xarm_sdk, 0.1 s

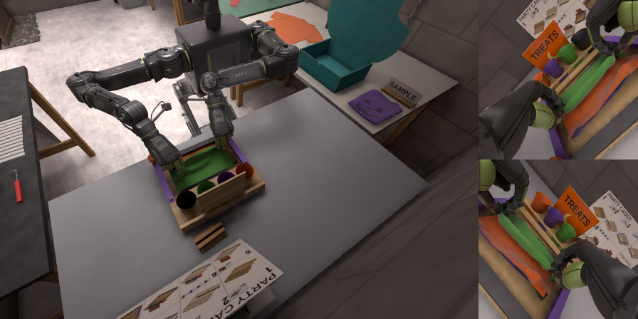R 418 -384 74, 12 0 -99, 95 30 11, 0, tips 16 43 122, 23 56 125, 6 57 124, -10 43 56, -22 42 51. L 410 -203 74, 12 0 -99, -97 23 -12, 0, tips 16 -43 122, 23 -56 124, 6 -56 124, -10 -43 56, -22 -42 51. Base. Camera 874 -416 725, -47 30 -83, 53 85 1
right.set_servo_cartesian([418.5, -384.1, 74.4, 173.6, 2.1, 107.5])
right.set_gripper_position(0)
right.move_thumb(16.0, 42.6, 122.2)
right.move_index(23.5, 56.4, 124.6)
right.move_middle(6.0, 57.0, 124.1)
right.move_ring(-9.7, 43.3, 55.8)
right.move_little(-22.0, 41.9, 50.9)
left.set_servo_cartesian([410.0, -202.9, 73.9, -173.3, 1.5, -103.4])
left.set_gripper_position(0)
left.move_thumb(16.3, -42.6, 122.3)
left.move_index(23.3, -56.5, 124.5)
left.move_middle(6.0, -55.6, 124.1)
left.move_ring(-10.2, -43.0, 56.0)
left.move_little(-22.0, -41.5, 50.9)
base.move(0.0, 0.0, 0.0)

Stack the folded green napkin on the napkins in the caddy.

right.set_servo_cartesian([406.9, -384.0, 65.5, 173.1, 2.0, 107.5])
right.move_thumb(16.1, 50.2, 119.3)
right.move_index(22.5, 51.4, 122.8)
right.move_middle(5.8, 52.7, 122.2)
right.move_ring(-9.8, 43.5, 55.6)
right.move_little(-21.3, 41.0, 51.5)
left.set_servo_cartesian([399.9, -202.6, 64.8, -173.1, 1.9, -103.5])
left.move_thumb(16.3, -50.4, 119.3)
left.move_index(22.4, -51.6, 122.6)
left.move_middle(5.8, -51.2, 122.1)
left.move_ring(-10.3, -43.2, 55.9)
left.move_little(-21.4, -41.2, 50.8)
